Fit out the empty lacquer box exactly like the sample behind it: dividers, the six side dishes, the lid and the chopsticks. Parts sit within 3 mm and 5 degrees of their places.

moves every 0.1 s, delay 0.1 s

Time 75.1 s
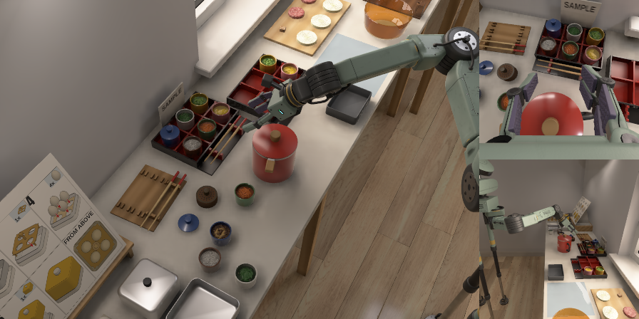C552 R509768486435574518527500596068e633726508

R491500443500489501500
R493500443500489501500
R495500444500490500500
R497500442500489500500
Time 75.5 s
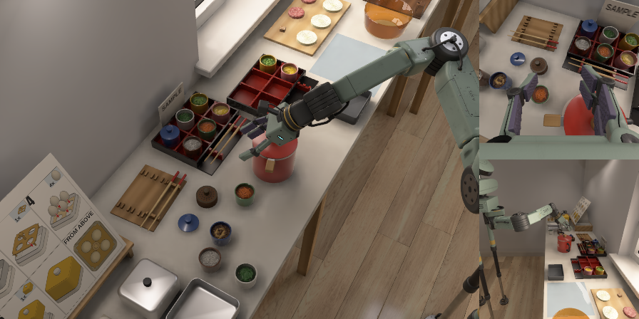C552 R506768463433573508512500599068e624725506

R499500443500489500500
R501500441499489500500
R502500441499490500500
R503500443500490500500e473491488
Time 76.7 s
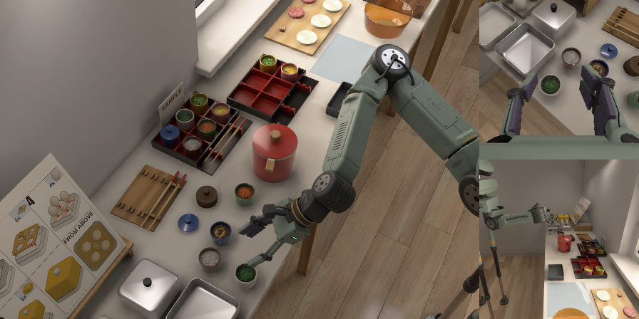C552 R508783399433573489484500599068e585727488

R499528489
R499516494
hold
R500501500
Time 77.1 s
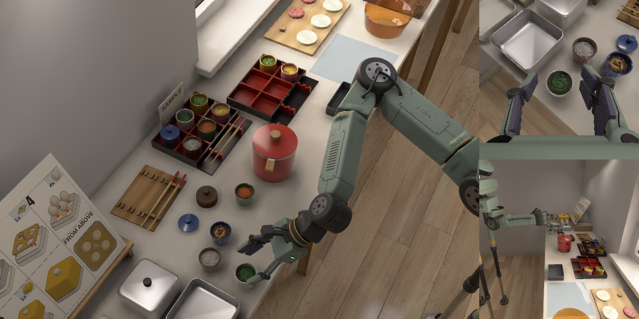C552 R508791396433573489484500599068e581732486

hold
hold
R497505500
R494510500
R494514499
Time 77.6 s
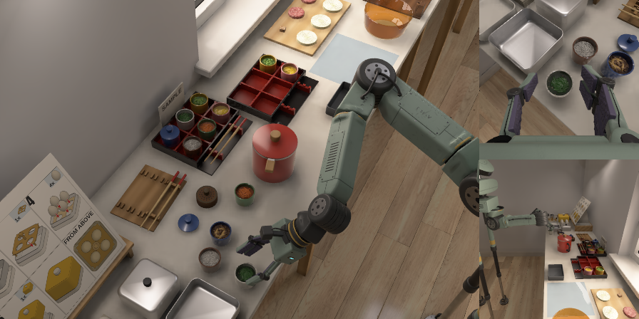C552 R507793396433573489484500599068e581733486

R495514499
R498514500e497505498
R499512500
R500507500
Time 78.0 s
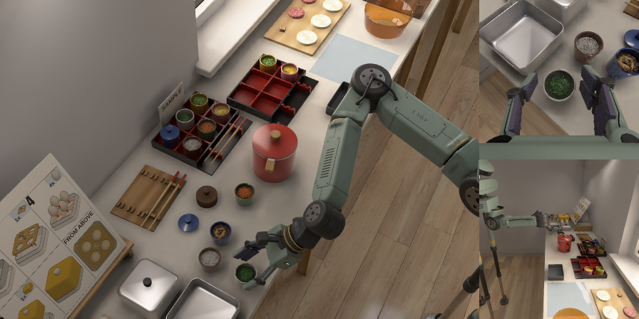C552 R505798396433573489484500599068e579736485

hold
hold
R500499500501500500477
hold
R500500500
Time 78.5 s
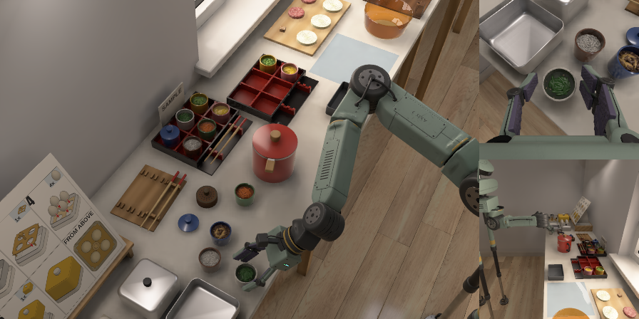C552 R505799396433573489484500599066e579736485

hold
hold
hold
hold
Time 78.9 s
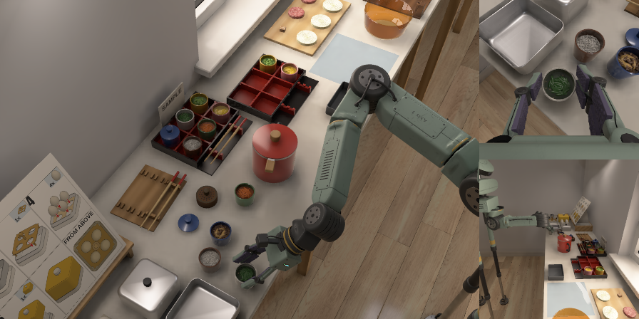C552 R505799396433573489484499599053e579736485

hold
R500493501
R500483504
R499471512
R499463522
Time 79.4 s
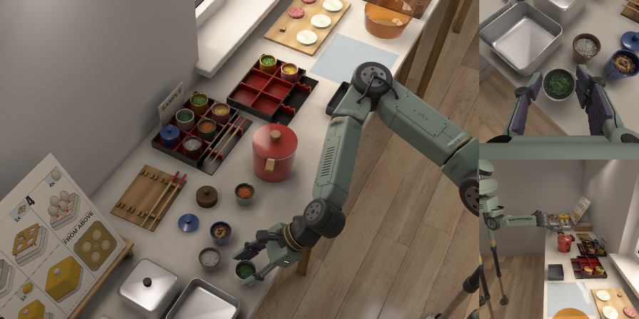C552 R505793398433574489484499599053e581732486

R496462534
R493466544500501500500e536481522
R489477551499503500500e536488521
R487487556500505501500e533495519
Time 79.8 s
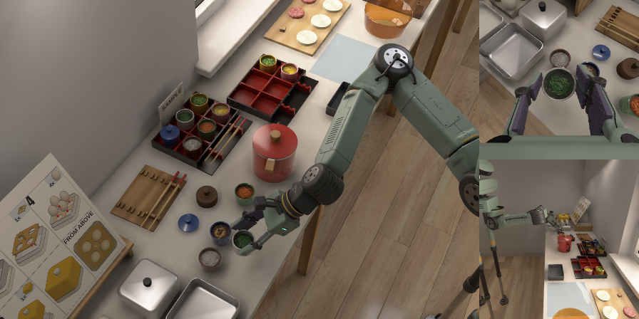C552 R503779414433574490485500599053e594725494

R486495559500507501500e529500516
R486499558500509500500
R486500558500510500500
R486500559501510500500
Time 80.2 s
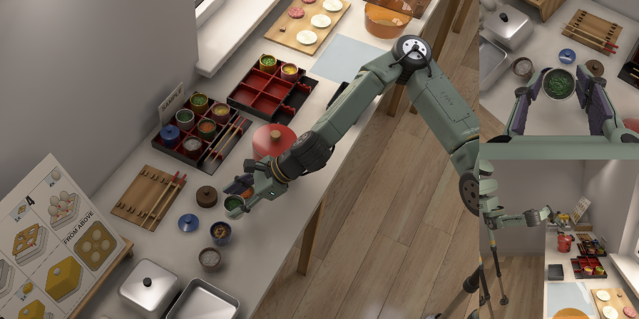C552 R497778438432573498497500600053e605726500

R486500558501510500500
R486499558500510500500
R486499558500510500500
R486500558500510500500
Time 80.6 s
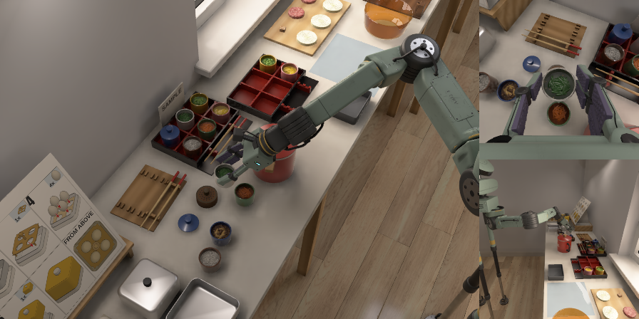C552 R491778462433574507510500599053e610728503

R486500558501510500500
R487500558501510501500
R488499557500510501500e502501501
R488499558500510500500
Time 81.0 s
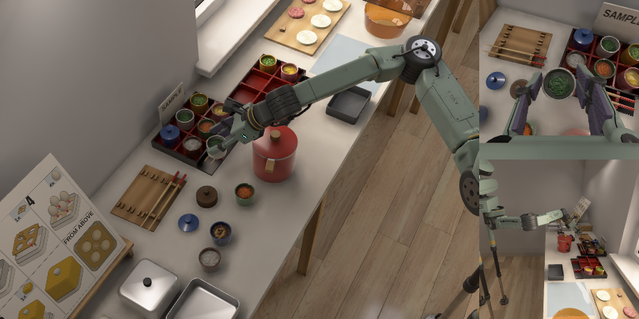C552 R485778485434574516524500597053e611729504

R490499560501511500500
R495500558501511500500
R501500559501511501500
R507499558500511500500
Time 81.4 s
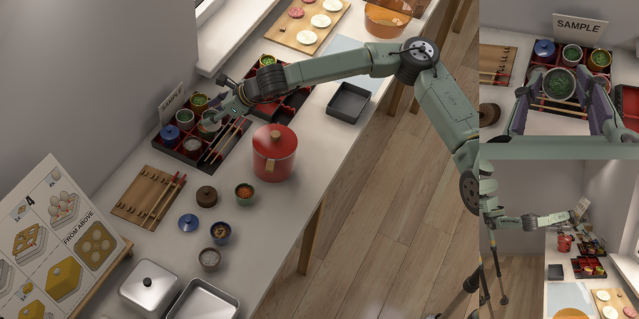C552 R483778510438574526538499592053e611731504

R513499557500511500500
R519499556500512500500
R524500553501511501500
R529499551501511500500
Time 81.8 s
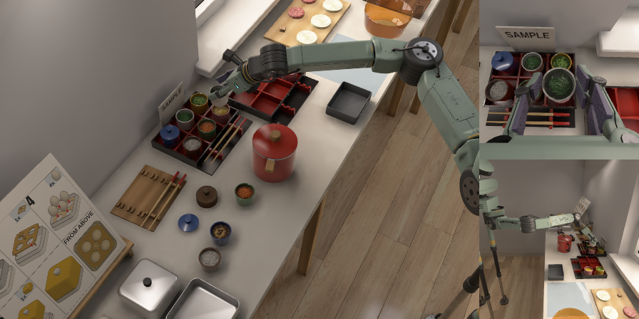C552 R490778533442573536553500585053e615732506

R534499548500510500500
R538499545500509500500
R541501543500507500500
R541505540500505500500
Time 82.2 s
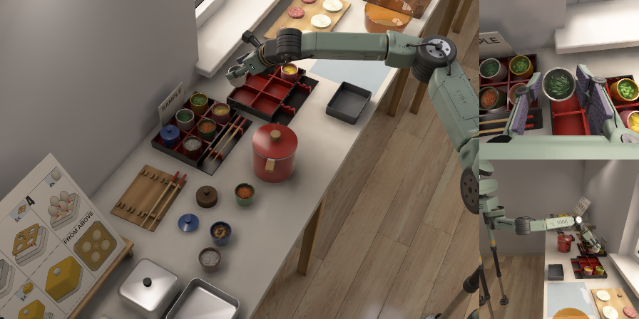C552 R505778552447573543563500578053e626732508

R535515536500503500500
R524525529
R512527519
R505521509
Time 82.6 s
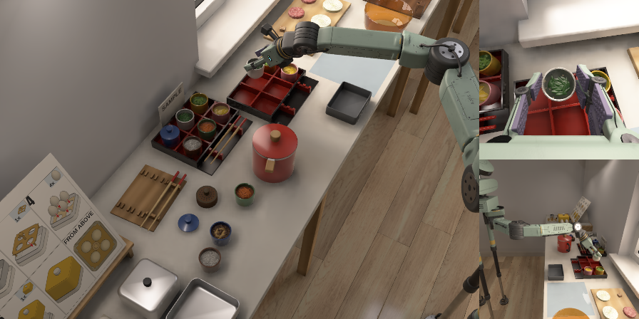C552 R515787565448574544565500576053e633738510

R501511503
hold
hold
hold
hold
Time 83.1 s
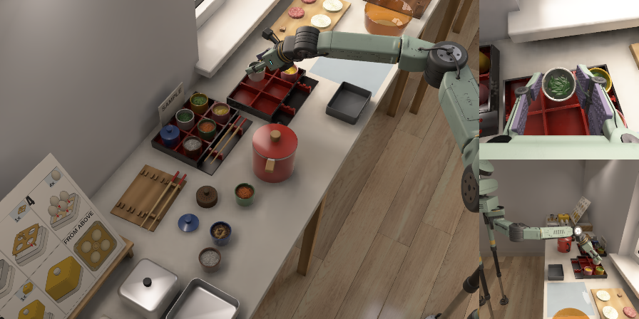C552 R516789565449573544565500576053e633739510

R500505500
R501511500500501500500
R501516500
R500516500
R500513500
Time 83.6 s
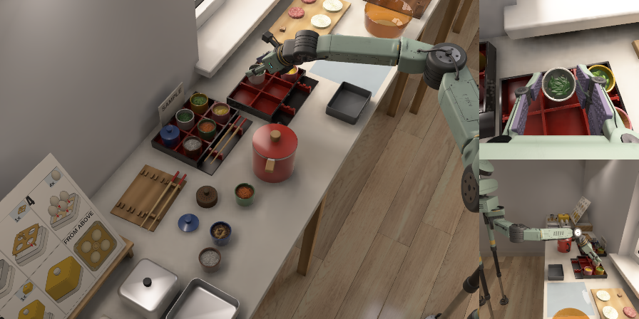C552 R516794565449573545566500576053e633742510

R500509500
hold
hold
hold
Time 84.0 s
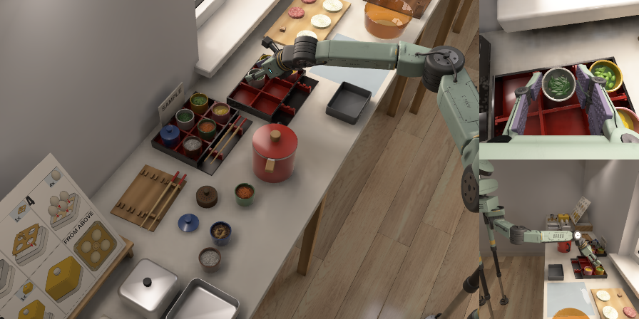C552 R516797565449573545566500576053e633743510

R500500500500500500510
hold
hold
hold
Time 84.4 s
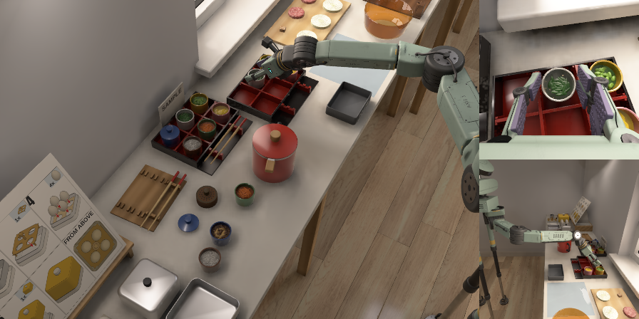C552 R516797565449573545566500576063e632743510

R500496500
R500488500
R500480498500500500505e500484499
R499475494e499482499
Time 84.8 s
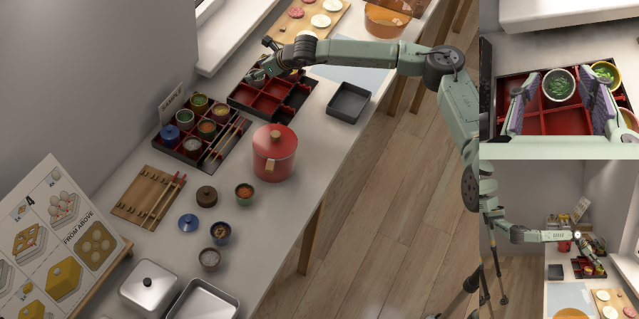C552 R516794565449573545566500576064e633740510

R494473484500499499500
R487475471
R480480459500496500500
R476490453500493500500
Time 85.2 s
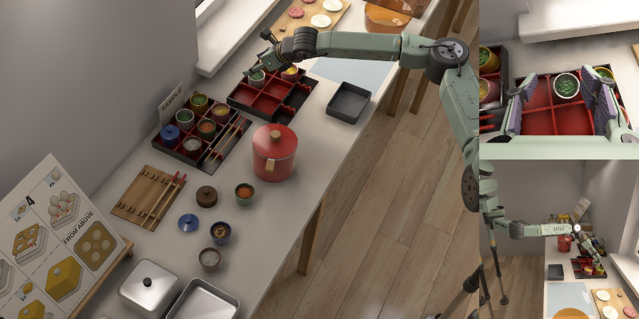C552 R512784557449574544565499576068e631733509

R474498450500489500500
R471500447500486501500
R474500449500484501500
R474500447499483500500
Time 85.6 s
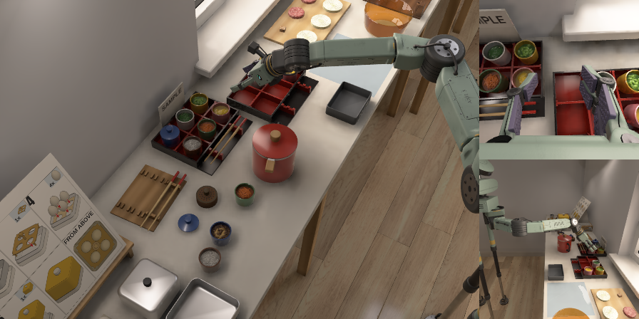C552 R502782536442573536552499586068e627733508

R476501448499482500500
R477500446500482501500
R480500446500482501500
R481500444500482500500
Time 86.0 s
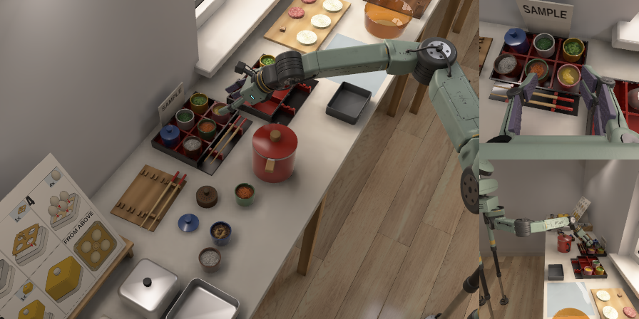C552 R492783514434573520529499596068e622735508

R483500446499483500500
R485500443499482500500
R487500443499482501500
R489500442500482501500
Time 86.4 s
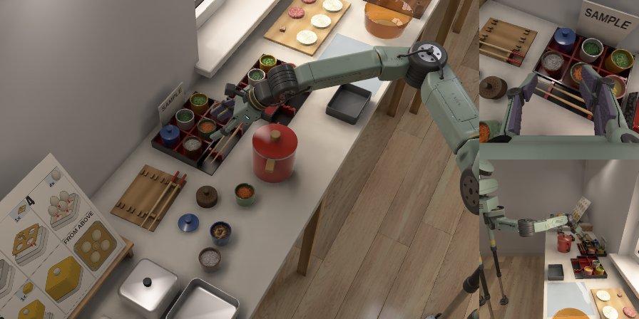C552 R486782492432573503504500600068e615737506

R492500443500482500500
R494500441500482500500
R496500443499482500500
R498500441499482501500
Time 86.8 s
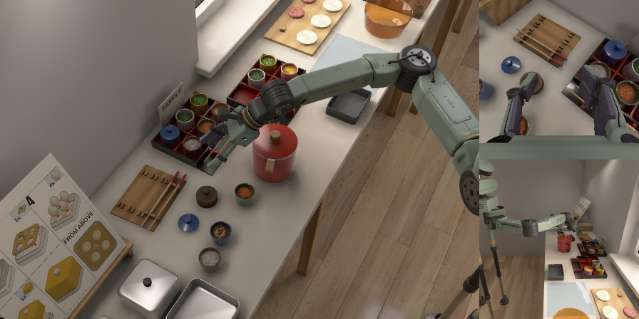C552 R483783468433573486479500598068e609739504

R500500443499482501500
R502500443500483500500
R503500442500483500500
R505500441500483500500
